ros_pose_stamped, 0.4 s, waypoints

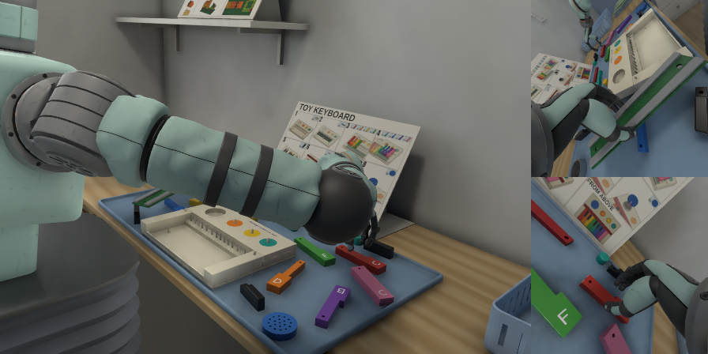R 614 -232 49, 0 0 -100, 100 -1 0, 31, tips 12 17 104, 18 61 105, 3 61 105. L 430 235 77, 0 1 -100, -45 90 1, 39, tips 13 -12 104, 17 -64 105, 3 -65 105. Base. Camera -96 -758 474, 61 72 -32, 77 -64 4
right_pose: {position: {x: 0.6142, y: -0.2321, z: 0.0492}, orientation: {x: -0.709, y: -0.705, z: -0.002, w: 0.001}}
right_gripper: {position: 0.0312}
right_thumb: {thumb_x: 0.0122, thumb_y: 0.0174, thumb_z: 0.1042}
right_index: {index_x: 0.0176, index_y: 0.0611, index_z: 0.1050}
right_middle: {middle_x: 0.0035, middle_y: 0.0614, middle_z: 0.1049}
left_pose: {position: {x: 0.4300, y: 0.2349, z: 0.0770}, orientation: {x: -0.229, y: 0.973, z: 0.007, w: 0.002}}
left_gripper: {position: 0.0395}
left_thumb: {thumb_x: 0.0132, thumb_y: -0.0124, thumb_z: 0.1044}
left_index: {index_x: 0.0174, index_y: -0.0645, index_z: 0.1050}
left_middle: {middle_x: 0.0033, middle_y: -0.0645, middle_z: 0.1053}
base: {forward: 0.0000, left: 0.0000, turn_left: 0.000}

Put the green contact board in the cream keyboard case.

right_pose: {position: {x: 0.6143, y: -0.2322, z: 0.0491}, orientation: {x: -0.708, y: -0.706, z: -0.002, w: 0.002}}
right_gripper: {position: 0.0313}
right_thumb: {thumb_x: 0.0126, thumb_y: 0.0172, thumb_z: 0.1040}
right_index: {index_x: 0.0177, index_y: 0.0613, index_z: 0.1050}
right_middle: {middle_x: 0.0035, middle_y: 0.0616, middle_z: 0.1050}
left_pose: {position: {x: 0.3954, y: 0.1433, z: 0.0759}, orientation: {x: -0.442, y: 0.897, z: 0.003, w: -0.001}}
left_gripper: {position: 0.0239}
left_thumb: {thumb_x: 0.0142, thumb_y: -0.0304, thumb_z: 0.1014}
left_index: {index_x: 0.0172, index_y: -0.0533, index_z: 0.1031}
left_middle: {middle_x: 0.0034, middle_y: -0.0577, middle_z: 0.1042}
base: {forward: 0.0000, left: 0.0002, turn_left: 0.000}
